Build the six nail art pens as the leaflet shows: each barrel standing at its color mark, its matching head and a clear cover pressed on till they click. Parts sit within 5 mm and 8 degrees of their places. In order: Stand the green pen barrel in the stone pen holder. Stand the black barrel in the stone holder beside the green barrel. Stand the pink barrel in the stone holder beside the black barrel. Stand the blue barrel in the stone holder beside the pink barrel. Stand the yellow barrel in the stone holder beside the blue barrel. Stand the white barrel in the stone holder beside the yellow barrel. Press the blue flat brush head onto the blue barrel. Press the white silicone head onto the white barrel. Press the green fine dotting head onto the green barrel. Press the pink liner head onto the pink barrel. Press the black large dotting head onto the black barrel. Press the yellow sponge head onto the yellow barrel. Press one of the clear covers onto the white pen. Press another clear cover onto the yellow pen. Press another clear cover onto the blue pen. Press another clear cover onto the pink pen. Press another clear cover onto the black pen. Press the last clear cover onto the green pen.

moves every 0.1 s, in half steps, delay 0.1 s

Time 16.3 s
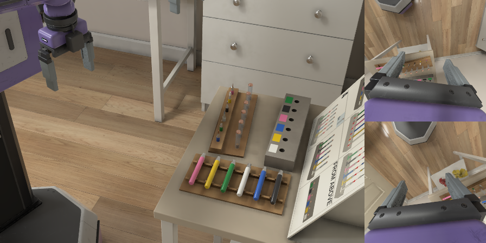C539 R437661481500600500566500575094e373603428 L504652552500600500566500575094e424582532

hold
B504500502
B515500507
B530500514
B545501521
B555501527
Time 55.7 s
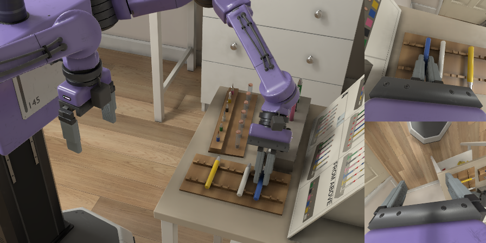C539 R456662432500600500553500585094e393608377 L545714448479577439405500533010e518635547

L506458512511514484500
L509468522517520475500
L513474528521524469500
L515476533521524467500
L515476535523524467500
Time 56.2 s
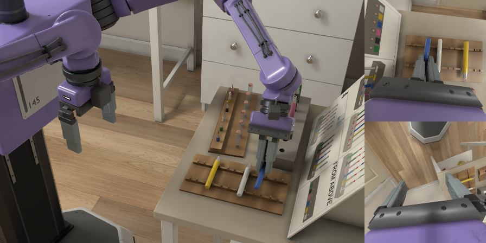C539 R456662432500600500553500585094e393608377 L546706451484583447410509542010e516627547

L517478535521524467500e486460498
L517478535523524467500e484462497
L519480535521524467500
L519478535521524467500
L519480535521524467500
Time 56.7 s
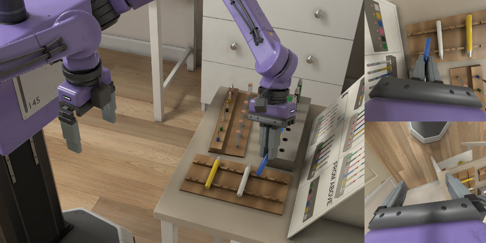C539 R456662432500600500553500585094e393608377 L550701460499594465425523562010e512617547

L519480535523524467500
L521480535523524467500
L521480537523524467500e482468501
L521480537521524467500
L521480537521524467500
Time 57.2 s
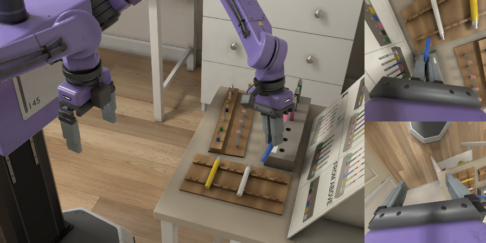C539 R456661432500600500553500585094e393608377 L554697466516596477442528576010e509610546

L521482537521524467500
L521482537523524467500
L521482537523524467500
L521484537521524467500e482476507
L521486537521524467500e482480509
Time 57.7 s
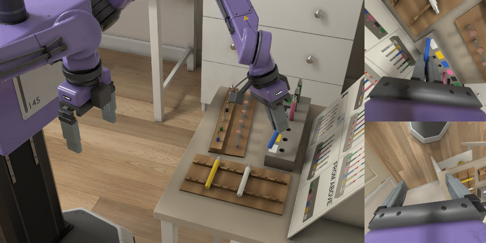C539 R456662432500600500553500585094e393608377 L559693475537592488464526590010e504604547

L523488537521524467500e484482507
L523488539523524467500e482480505
L523490537521524467500e484482505
L521496537521524467500e488486506
L521500537521524467500e492492506
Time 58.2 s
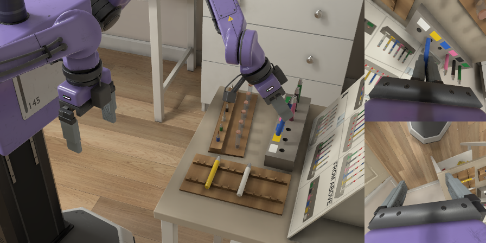C539 R456661432500600500553500585094e393608377 L564690483557582493487517598010e500600549

L521504535521524465500e498498506
L519508533521524465500
L515510525517520473500
L508508514511512484500
hold
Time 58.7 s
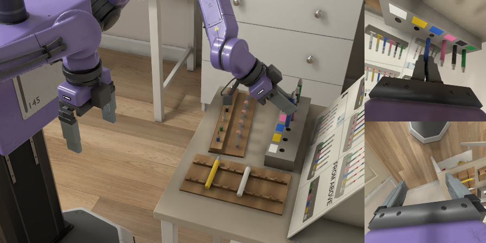C539 R456661432500600500553500585094e393608377 L568691490574566493508502600010e500599551

hold
hold
L502508500
L502518500
L502526500
L502526500500500498500
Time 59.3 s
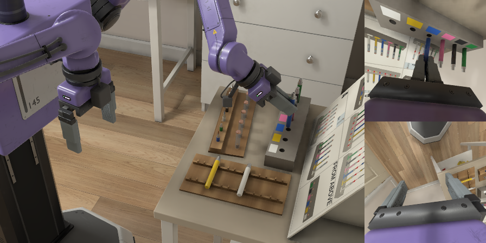C539 R456661432500600500553500585094e393608377 L568693491576565492510500600010e501600550

L500518500
L500510500
hold
hold
L500514500
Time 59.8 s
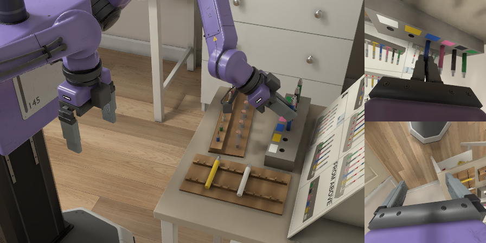C539 R456661432500600500553500585094e393608377 L569697491576564492510500600010e503602549

L500526500
L500532500
L500526500
L498518500
L498508500500500500511
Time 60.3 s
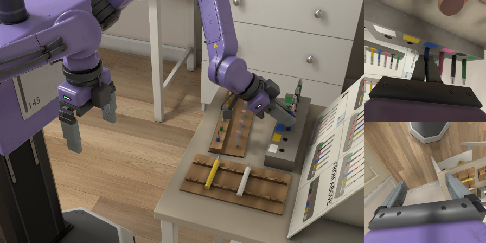C539 R456662432500600500553500585094e393608377 L569702490576564493510500600010e505605548

hold
L500500500
hold
L498498500
L482486503
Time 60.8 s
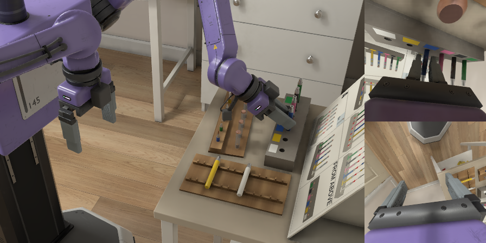C539 R456661432500600500553500585094e393608377 L569702490576564493510500600021e505605547

L466472503500498502503
L456470499494492512500
L456478491485484522500
L459490483481478531500
L461498479479476533500
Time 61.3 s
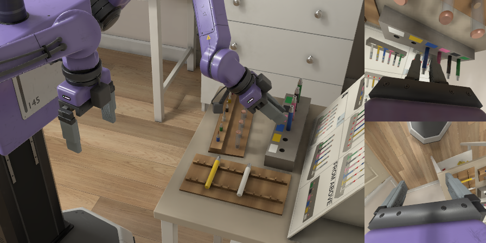C539 R456661432500600500553500585094e393608377 L560698490570571494502507600024e501601550

L461500475479476535500
L459502475479476533500
L459500473479476533500
L459502475479476533500e504508512
L459502473479476535500e507512516
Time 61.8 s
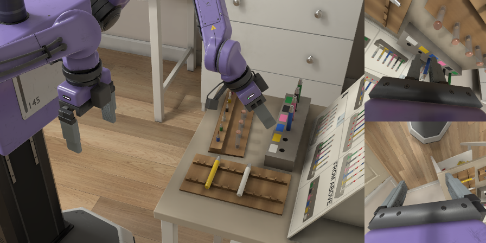C539 R456661432500600500553500585094e393608377 L553698485554584493483519597024e500599550

L461502473479476535500e509516516
L461502473479476533500e510514514
L461504473479476533500e512516514
L459504473479476533500e512518514
L459504471479476533500e514520514
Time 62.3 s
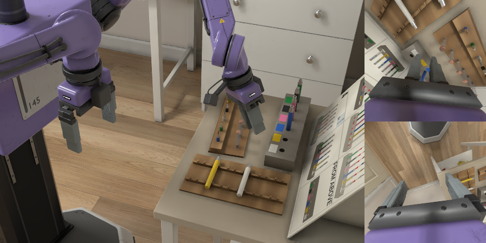C539 R456661432500600500553500585094e393608377 L544698479533593486459527587024e502602553

L461504471479476533500
L461504471477476533500
L461506471477476533500
L461506471479476533500
L461506469479476535500
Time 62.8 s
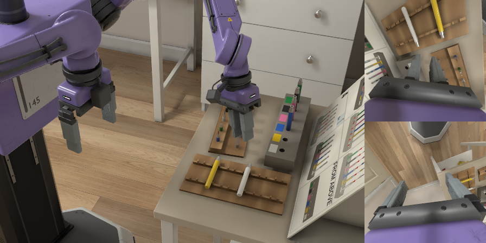C539 R456662432500600500553500585094e393608377 L535700472513596475438527573024e504606556

L461506471479476535500
L463506471477476533500
L463508471479476533500e515536521
L463508471479476533500
L463510471479476533500
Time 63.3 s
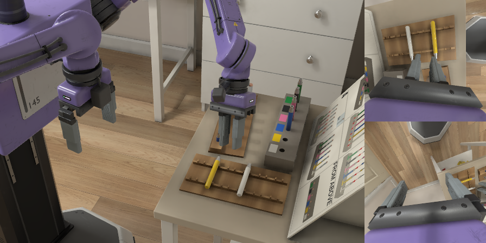C539 R456661432500600500553500585094e393608377 L527701466494592461420519556024e507612558

L465512471477476533500
L467514471477476533500
L467518473477476533500
L471518475479478531500
L479514483485484522500
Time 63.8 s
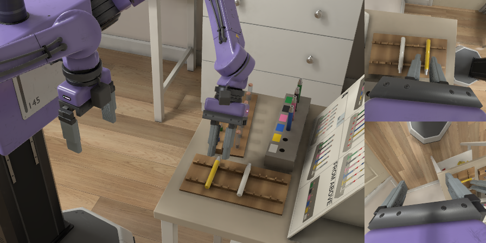C539 R456661432500600500553500585094e393608377 L520704459481581444408505539024e510620562

L490506492
L496500498498498504500
hold
hold
L502524500
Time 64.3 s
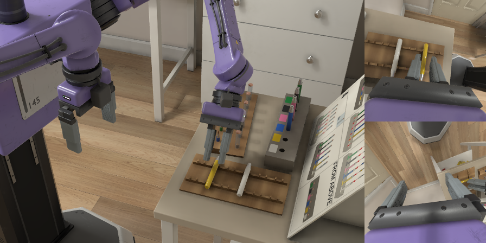C539 R456661432500600500553500585094e393608377 L518705458478577439406500534024e511624563

L502546500
L500554500e512526490
L500542500e510524492
L500522500
hold
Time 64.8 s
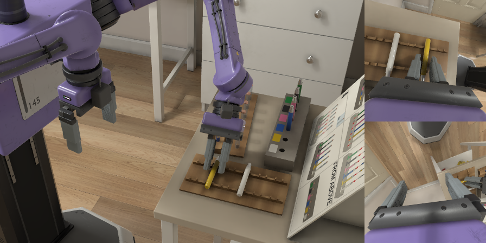C539 R456661432500600500553500585094e393608377 L518713458478577440406500534024e513628561

hold
L500500500500500500475
hold
hold
hold
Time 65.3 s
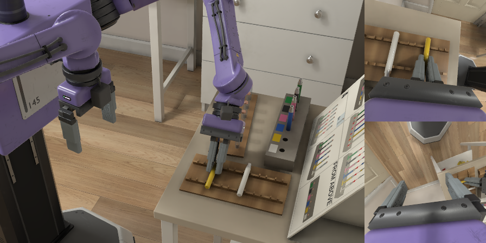C539 R456661432500600500553500585094e393608377 L518714458478577439406500534010e513629561

L498496500
L498480500
L500464500500500498500
L510458504506508488500
L518464511515516478500
L527474517521522471500
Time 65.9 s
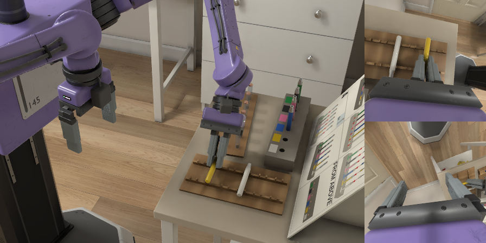C539 R456661432500600500553500585094e393608377 L519708458480578441407503536010e512625562

L531480519523524467500
L535482521521524467500e487458478
L535482519521524467500e487462478
L537482521521524467500e487466478
L537484519523524467500e485462475
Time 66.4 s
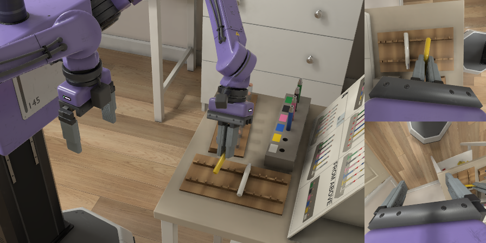C539 R456662432500600500553500585094e393608377 L526704462491590457417517553010e509616557

L537482519521524465500e485464475
L537484519521524465500
L537484521521524467500
L539484521521524467500
L541482521523524467500
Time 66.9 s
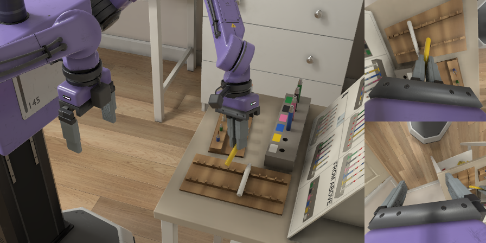C539 R456661432500600500553500585094e393608377 L534701467508596472434526570010e506608552

L539482519523524467500
L539482519521524467500e485476479
L539484519521524467500e485478481
L541484519521524467500e485480481
L541484519521524465500e485478479
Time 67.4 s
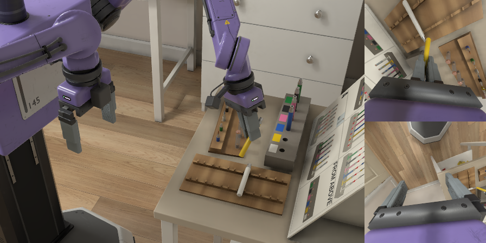C539 R456662432500600500553500585094e393608377 L543697471528595484455528585010e503602548

L541484517521524465500e485480479
L539484517521524465500
L539484517521524467500
L541486519521524467500
L541486519521524467500
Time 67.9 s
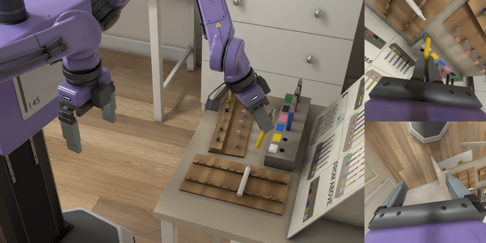C539 R456662432500600500553500585094e393608377 L551694475549587492478522595010e499598544

L541488519521524467500e493492484
L541488517521524467500e496496486
L541492517521524467500e500500486
L541498517521524467500e503504484
L538504515521522469500e507508484
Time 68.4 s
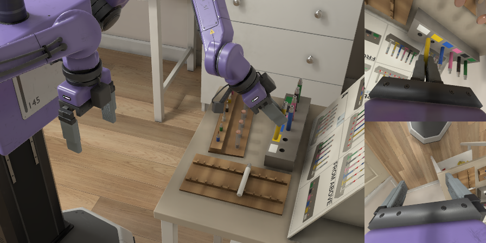C539 R456661432500600500553500585094e393608377 L561691479568573494500509600010e498596541

L524504509515516476500
hold
hold
hold
L500500500
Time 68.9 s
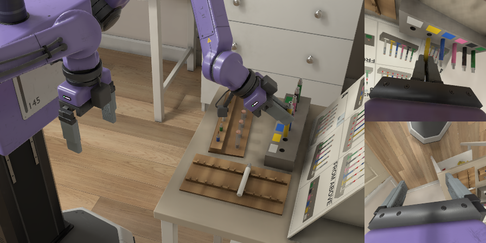C539 R456661432500600500553500585094e393608377 L565692481576564493510500600010e499597539

hold
L502508500
L502518500
L502526500
L502526500
L500518500
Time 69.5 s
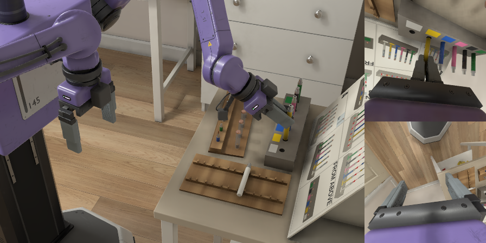C539 R456661432500600500553500585094e393608377 L565695481576564493509500600010e500598538

hold
hold
hold
L500514500
L500526500
L500532500
